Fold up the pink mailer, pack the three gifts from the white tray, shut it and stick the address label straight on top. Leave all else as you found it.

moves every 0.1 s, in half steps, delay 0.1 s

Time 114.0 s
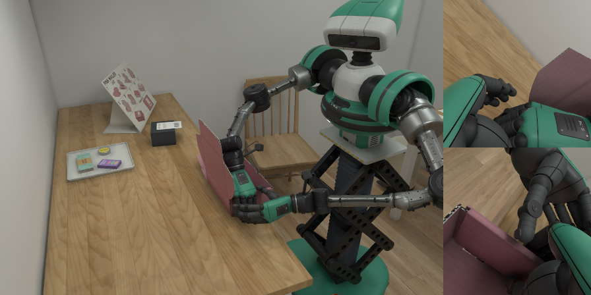C529 R517689484497600506541507409004t516540622i519559623m504559623r488563621l472576609e532629580 L518673474426514566565488575096t515512623i521394624m504393625r487393622l472396602e644638435

Rt504526487i500481492m501491496r500497499
Rt504528486i500480491m500490496r500497499
Rt505529485i500479491l500498500
hold
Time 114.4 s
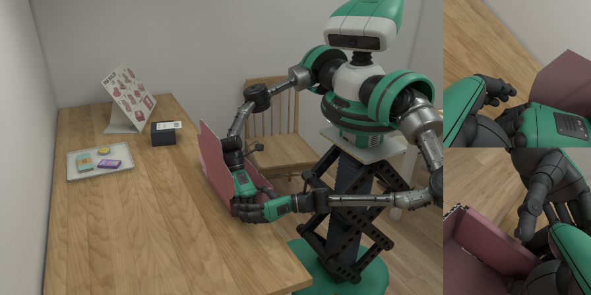C529 R517689483497600506541507409003t518539622i525557624m504558624r488559620l472574609e532629580 L519673474426514566565488575096t515512623i521394624m504393625r487393622l472396602e644638434

R502498501
Rt503533483i490484492m500490495r500498500l500498500
hold
hold
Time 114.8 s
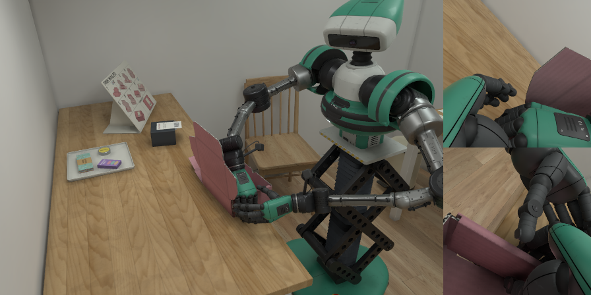C529 R517689483497600506541507409004t516539623i520557624m504558624r488559620l472572609e532628580 L519673474426514566565488575096t515512623i521394624m504393625r487393622l472396602e644638434

Rt507531484r500498500l500498500
Rt505531484i504478491m501491496r500498500l500498500
Rt504530484l500497500
Ri504477490r500498500
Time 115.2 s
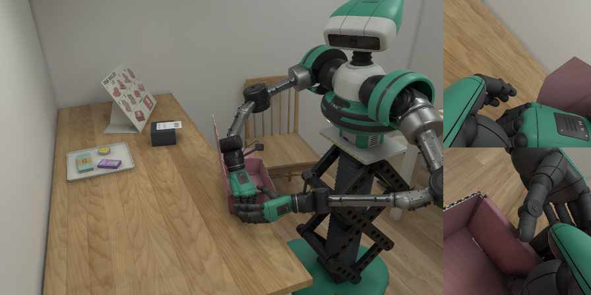C529 R517689483497600506541507409002t517540623i517559624m503555623r488556620l472570609e532629580 L519673474426514566565488575096t515512623i521394624m504393625r487393622l472396602e644638434

Rt503531483i502476489m501490495l501497500
hold
Ri501476489r500498499l500497499
hold
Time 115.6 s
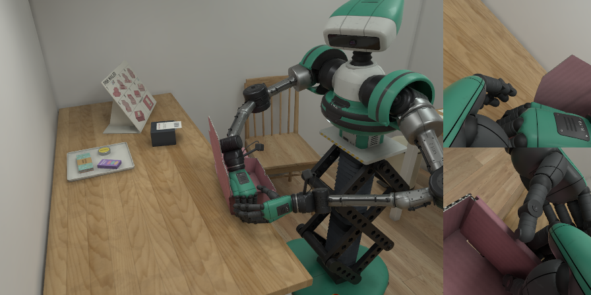C529 R517689483497600506541507409002t519539623i523558625m503555623r488555620l473566609e532629580 L519673474426514566565488575096t515512623i521394624m504393625r487393622l472396602e644638434

hold
Rt501532483r500499500l500499500
hold
hold
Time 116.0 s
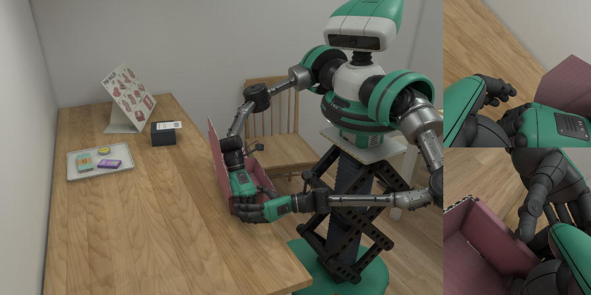C529 R517689483497600506541507409002t518539623i520558625m503555623r488553620l473564609e532629580 L519673474426514566565488575096t515512623i521394624m504393625r487393622l472396602e644638434

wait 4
Rt500532484i500477490r500499500l500499500
hold
hold
R500500500
Rt500532483m502490494r500498500l500499500
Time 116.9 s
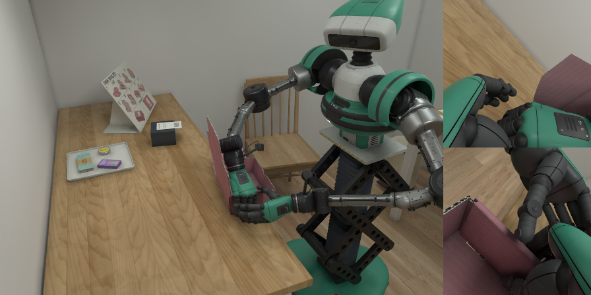C529 R517688483497600506541507409003t518539624i521558625m503555623r488553620l473563609e532628580 L519673474426514566565488575096t515512623i521394624m504393625r487393622l472396602e644638434

hold
hold
Rt499532483r501497499 L500510500
Re497494500 L500522500
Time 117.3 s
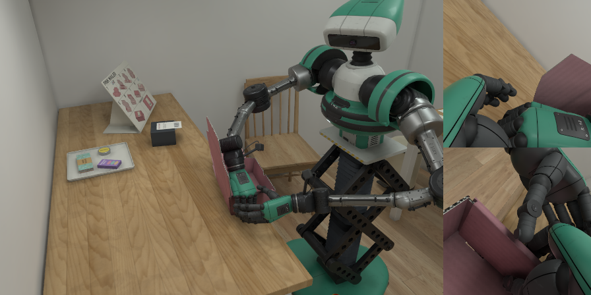C529 R517688483497600506541507409003t518539624i521557625m505555623r488552620l473562609e532628580 L519673474426514566565488575096t515512623i521394624m504393625r487393622l472396602e644638434

R502508501494500498500 L500528500
R502516501487500494500 L500528500
R502524501484500491500 L500528500
R502530501486500491500 L500530500t495500500
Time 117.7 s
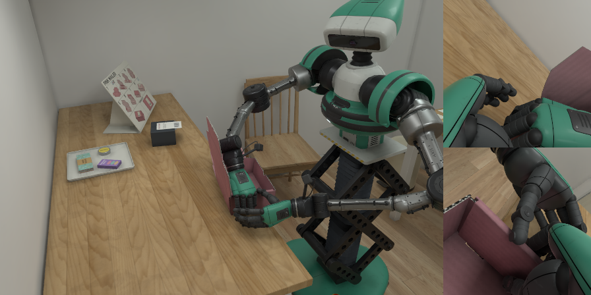C529 R517689483499600500541500409002t518538624i521557625m505554622r488552620l473562609e532629582 L519678474426513566565488575096t522513622i521394624m504393625r487393622l472396602e644641436

R502532501t503536479i499481491m499493498l500499500 L500524500t490499500
R502528501 L498518499
R503514500501498498500 Lt483499500
R501502498t502528487i501485494m501494498r500498499 Lt480499499
